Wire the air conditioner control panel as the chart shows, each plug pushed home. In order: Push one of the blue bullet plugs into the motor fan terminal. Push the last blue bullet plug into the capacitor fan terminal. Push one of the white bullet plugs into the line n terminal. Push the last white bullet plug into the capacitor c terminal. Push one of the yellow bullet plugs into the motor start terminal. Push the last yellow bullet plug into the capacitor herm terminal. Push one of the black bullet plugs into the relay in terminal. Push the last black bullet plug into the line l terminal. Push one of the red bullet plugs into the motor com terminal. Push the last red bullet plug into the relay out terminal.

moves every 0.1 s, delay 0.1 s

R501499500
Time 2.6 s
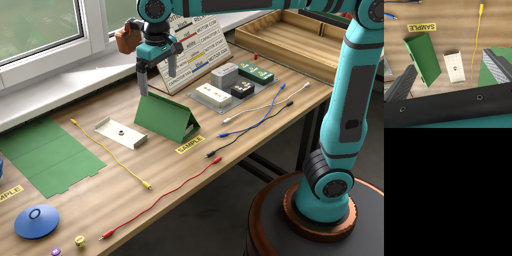C537 R477658507500600500442500419110

B496502500
B486507500
R502498499 B472513500
B460519500
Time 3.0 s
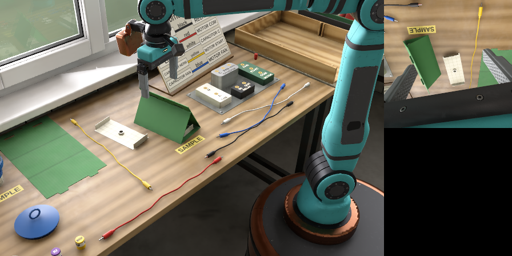C537 R479658504500600500442500419110

B452523500
B449524500
B450524500
B455521500
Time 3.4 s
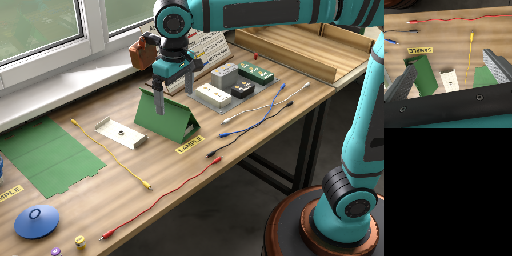C537 R492658480500600500442500419110

B464517500
B476511500
hold
hold
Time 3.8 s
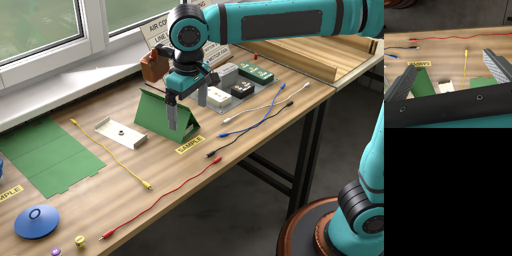C537 R498658470500600500442500419110

hold
hold
hold
hold
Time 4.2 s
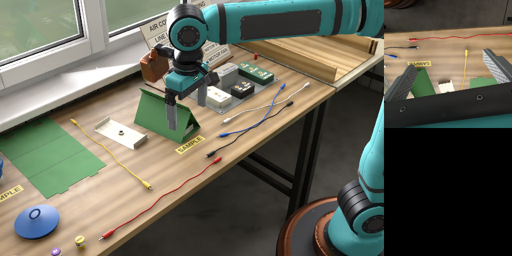C537 R498658470500600500442500419110

hold
R508501510500502501460
R515504521501504501460
R526508537502507502460
R534511551503511503460
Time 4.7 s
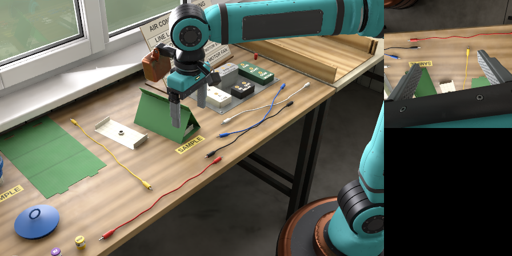C537 R499659473500600500441500420083

R540514561504514504463
R543515566505517505500
R545515569506519506500
R545515570507520506500
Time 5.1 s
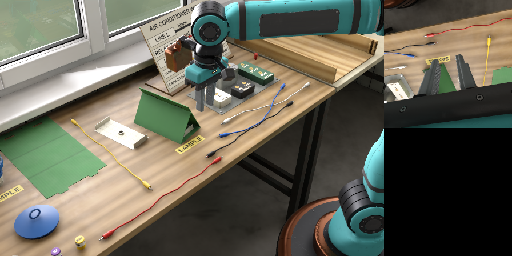C537 R510663490496600504430500428027

R546514571508522505500
R546514571508523505500
R546514571509523504500
R546515570509523504500
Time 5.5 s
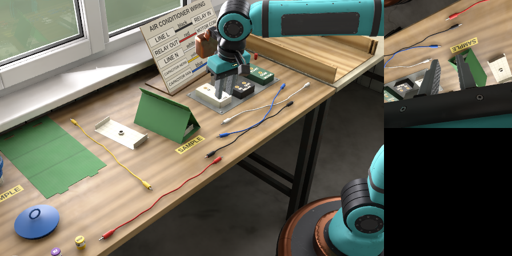C537 R524668512492599512416500446027

R546515570510523503500
R546516570510523503500
R547518570510523502500
R547520570510523501500
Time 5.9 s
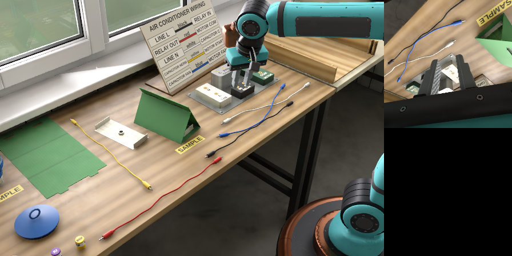C537 R538673535492597523405500469027

R547521570510523501500
R547522569509523500500
R547524568509523500500
R547525568509523499500
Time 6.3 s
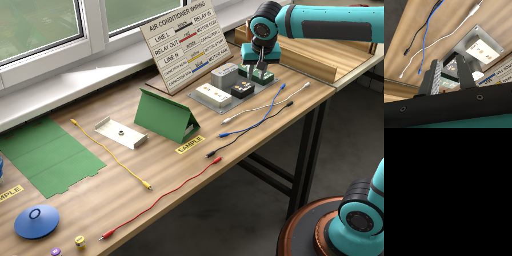C537 R554681559499594534400500497027

R547527567509522499500
R546530566508522498500
R545532565507522498500
R544535564507522497500
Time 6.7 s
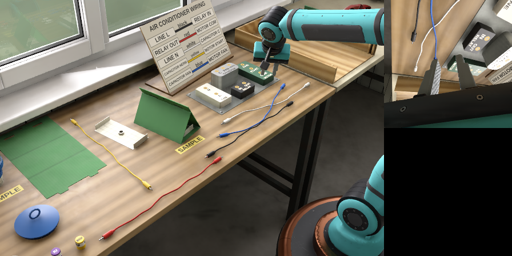C537 R566688578507591540402500518027

R542539561507521497500
R539541556506519497500
R531538544505516498500
R523533532504512498500
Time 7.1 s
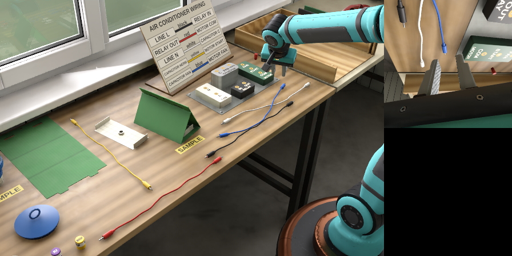C537 R581702599520588543409500542027

R513522519
hold
hold
hold
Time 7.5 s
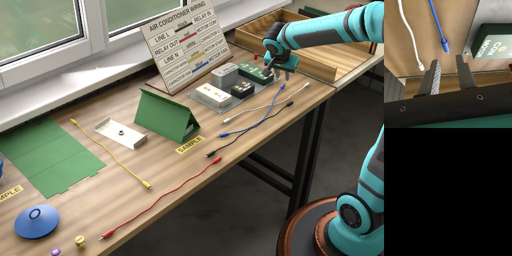C537 R585709606524587543413500549027

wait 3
R501498499
hold
hold
R502502501507500496500
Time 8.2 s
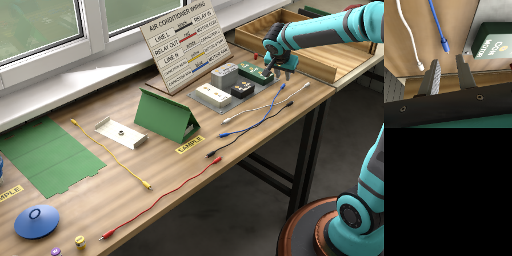C537 R585709606525587543413500549027

R504507503513500492500
R505514504519500489500
R505518505521499488500
R503520504520499490500
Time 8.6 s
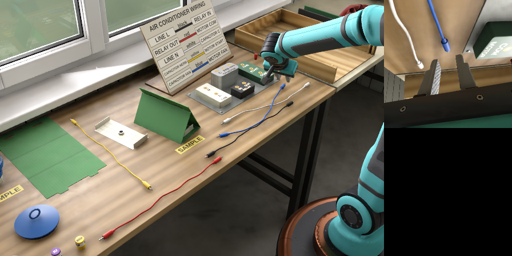C537 R586712607532578554413501550027

R501519502516498492500
R501517501510499495500
R501514500
R501509500
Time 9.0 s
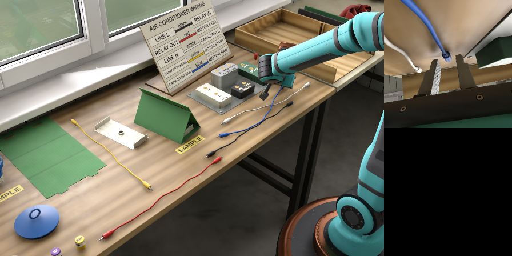C537 R587718608537565567413500549027

R501505499501500500473
hold
hold
hold
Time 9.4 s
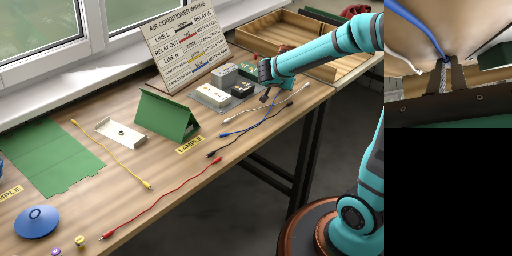C537 R587719608538563568413500549011

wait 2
R503493500498501501500
R507482499496503503500
R515464499494506504500
R523449497492508506500
R532439497489512507500
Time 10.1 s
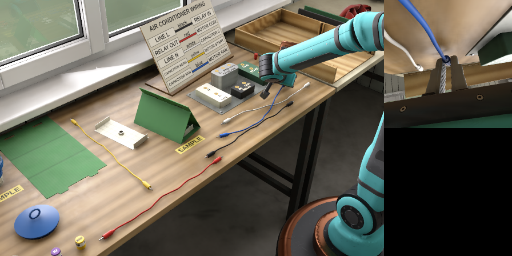C537 R589713608538567563415500552011

R539434497487514509500
R541434500485517511500
R539436505484519514500
R535441510483520517500
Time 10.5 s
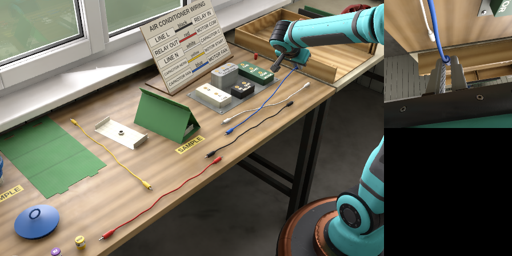C537 R600696608539577549422500563011

R531445514482522519500
R526451517481523523500
R519457518481525527500
R505468520482525530500
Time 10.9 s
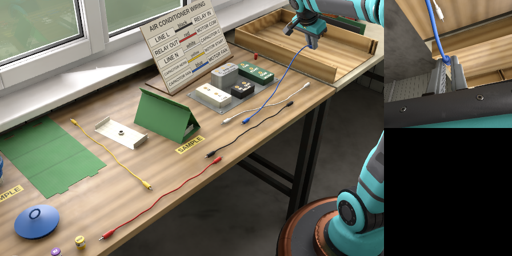C537 R610678612531592524439499579011

R490480522483524532500
R474494522486522532500
R462506520488520531500
R450517516491519529500
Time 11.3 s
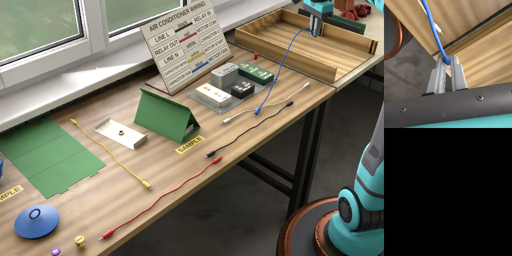C537 R607671619497600500465499594011

R441526513493518528500
R433533514495517526500
R428537516496516525500
R427540520498515524500
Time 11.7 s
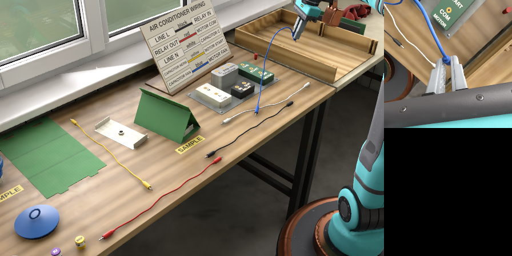C537 R592678624471595495482500598011

R428542523499515523500
R436543523500515521500
R446541522500513518500
R459537517501511515500
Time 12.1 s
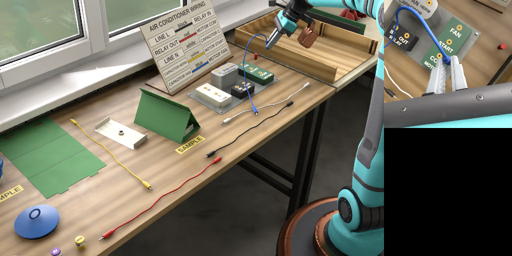C537 R569691631447585499498500600011

R472531511501509511500
R484521506
R493511501501503503500
hold
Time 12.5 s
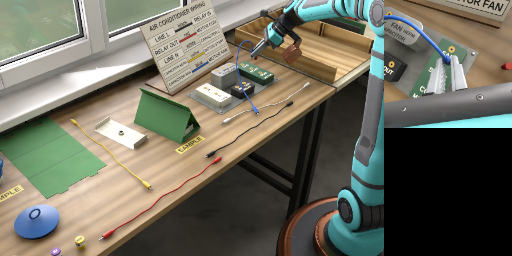C537 R558702636436577505509501600011

hold
hold
hold
hold
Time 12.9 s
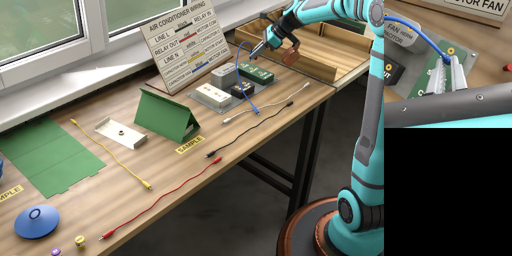C537 R558703636435576506510500600011

R492500501
R485502503
R480505505500500499500
R481506505
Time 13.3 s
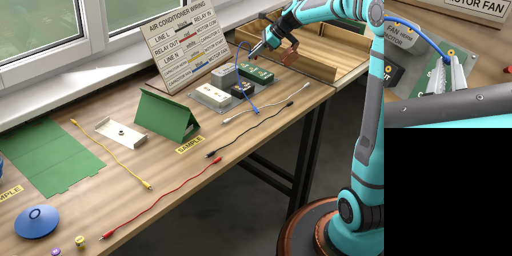C537 R556703636436576506510500600011

R486504503
R491502501
hold
hold
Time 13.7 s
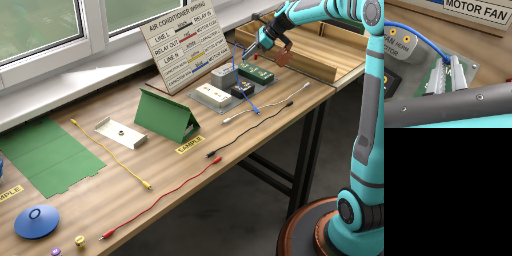C537 R551705638436577506510500600011

hold
hold
R501499499
R501501499
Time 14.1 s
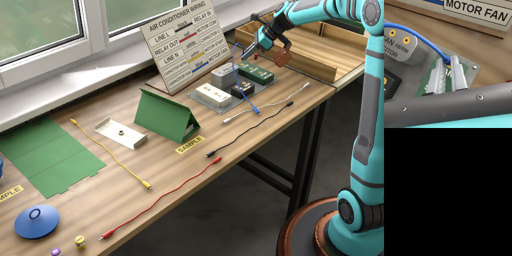C537 R550706638436577506510500600011

R501503499
R501505499
R501506499
R501506499
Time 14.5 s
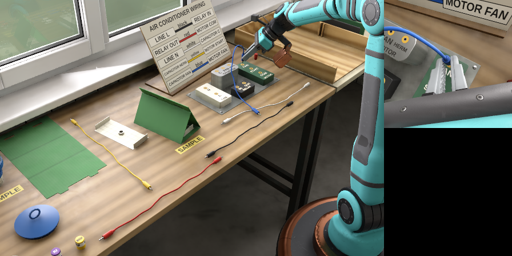C537 R550707638436577506510500600011

R500506499
R500506499
R500507499500500499500
R501508499
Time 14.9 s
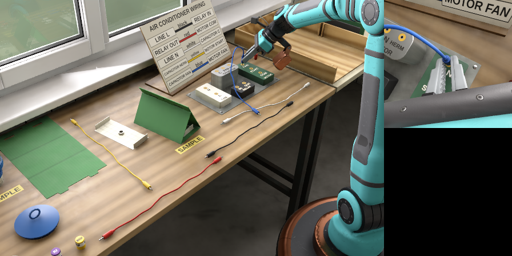C537 R550709638436576506510500600011

R500509499
hold
R500506499
hold
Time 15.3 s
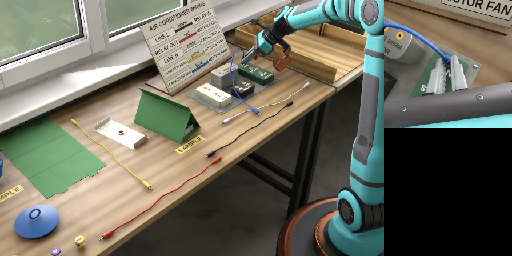C537 R550710638436576506510500600011

hold
R500506499
R500507499500500499500
R501508499
hold
R500508499
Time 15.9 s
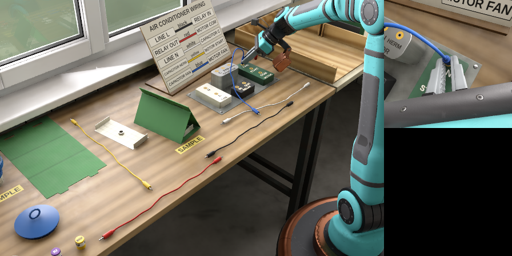C537 R550710638435576506510500600011

hold
hold
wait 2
R501506499501500499500
R501507499
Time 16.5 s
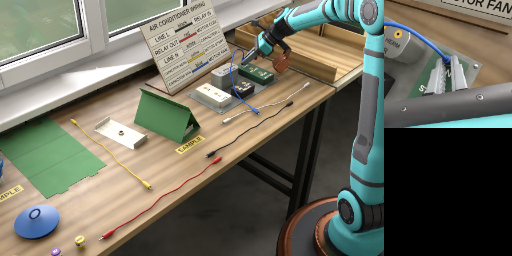C537 R550711638435576506510500600011

hold
R500507499500500499500
hold
hold
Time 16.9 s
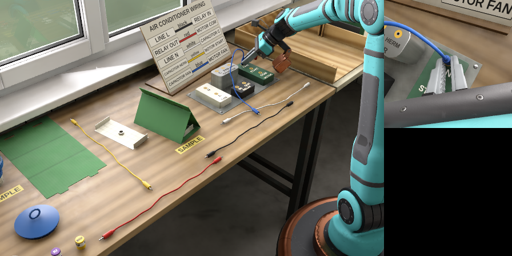C537 R550711638434575507509499600011

hold
R500502499
R501498499500500499500
hold
R501497499
hold
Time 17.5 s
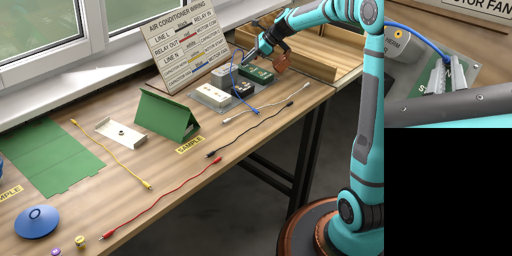C537 R550711638434575506509500600011

hold
R501497499501500500510
hold
hold
hold
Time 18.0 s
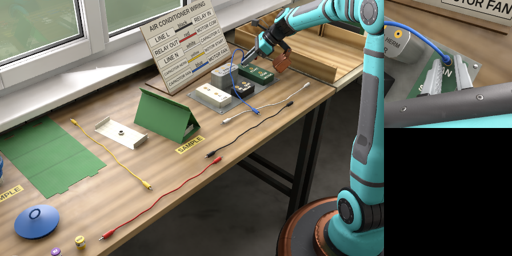C537 R551711638434575506509500600021

R503495497500498498500
R510487493500494496500
R519476487500486492500
R527465480501478489500
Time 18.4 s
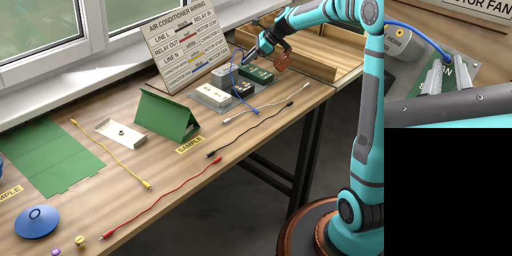C537 R552709637436577504506499600021

R531459475502470485500
R531457470503464483500
R529458469505460483516
R526461468506458483500
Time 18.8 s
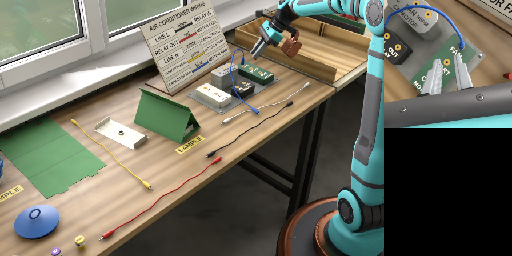C537 R560699631447585490479498598021

R523464468507457485500
R519466468509457486500
R517469469510456488500
R514471470511456490500
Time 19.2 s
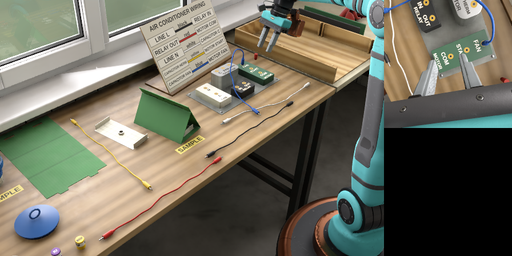C537 R568688621470593478437498578037

R512474471511455491500
R510476471512455493500
R507479472512455495500
R505481474511455497500
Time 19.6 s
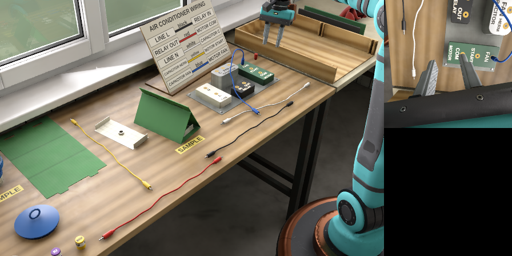C537 R572679613491598481408499539037

R502484476510455499500
R500486478509454500500
R498489479508454501500
R496492480506453502500
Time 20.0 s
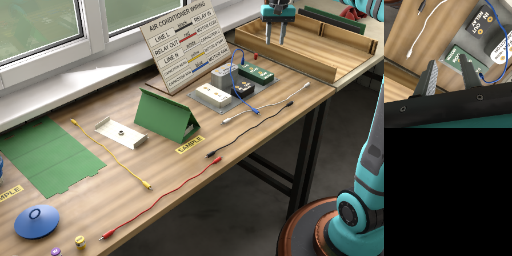C537 R573674605500600491401499490037

R493495482505454502500
R491498484504453503500
R489501484503453503500
R488503485502453503500
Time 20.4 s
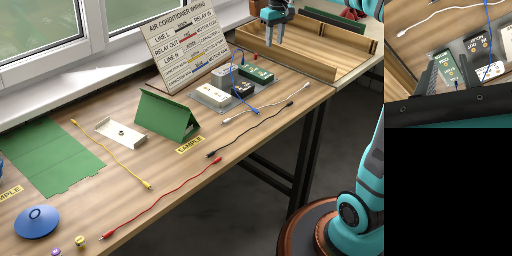C537 R571673599501600497418499442037

R487506486502453502500
R487508486501453502500
R487510486501453502500
R486511486501454503500
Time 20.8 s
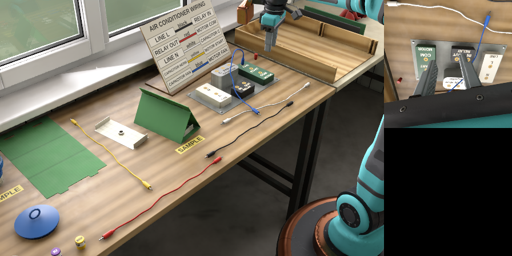C537 R567675595499600499458499409037

R486513486500454503500
R487515485500454503500
R487516484499453504500
R488516483499453505500
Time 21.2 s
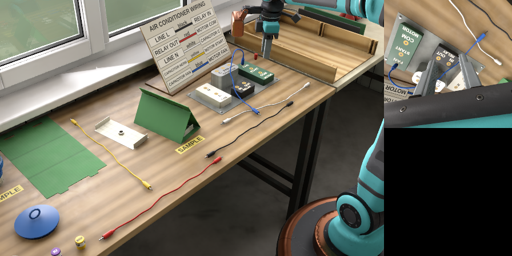C537 R562679590497600499514499401037

R490517482498453505500
R490517482497453505500
R491518481496453505500
R492520480495454504500
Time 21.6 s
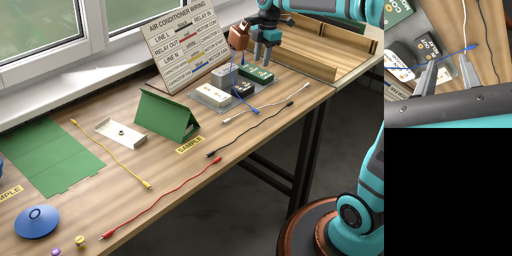C537 R559684585494600495556499417037

R493521479494454504500
R494522478494454504500
R495524477493454503500
R496525477493454502500
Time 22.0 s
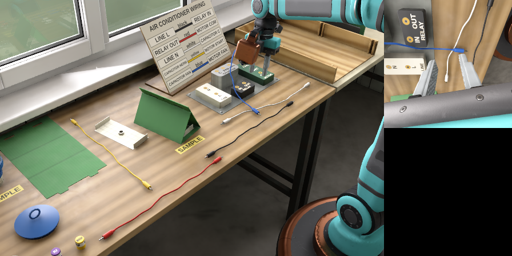C537 R556691579494599486590499456037

R497528477492454501500
R498532477492455500500
R500532479492460500500
R501529482493468499500
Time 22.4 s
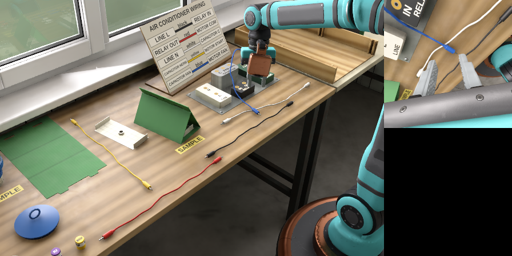C537 R555702571504597476599499511037

R502522487495478499500
R502513492
R501506495499494500500
hold
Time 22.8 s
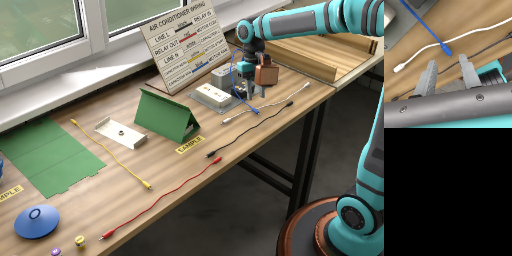C537 R555709568511596473594499534037

hold
hold
hold
R501502497496500498500
R502507495491499497500
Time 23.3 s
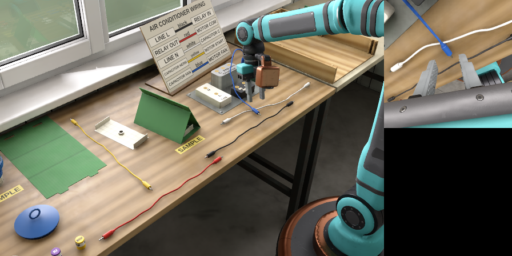C537 R555709567511596473593500536037

R503513493487498495500
R503518493486497495500
R503519494487497495500
R502519495489498496500
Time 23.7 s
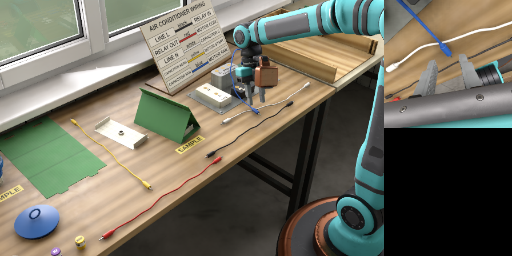C537 R556713566515591463593500537037

R501516497
R501513498
R501508499
R500505499500500500463
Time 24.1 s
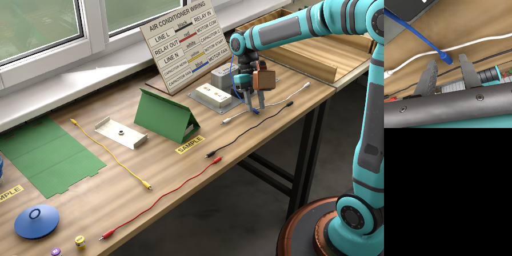C537 R556718565519587454592500539037

hold
hold
hold
hold
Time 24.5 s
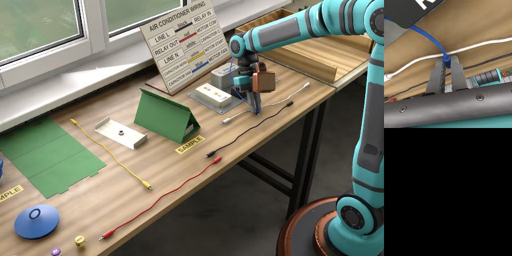C537 R556720565519587454592500539011

hold
R499497494500506500500
R497495488500512500500
R495495479500520500500
R493497474500525500500
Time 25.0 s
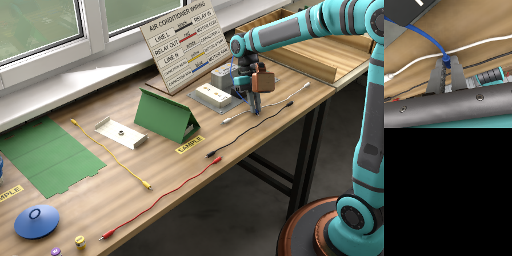C537 R556719563517587453594500534011

R493500475500524500500
R493501479499521500500
R495502486
hold
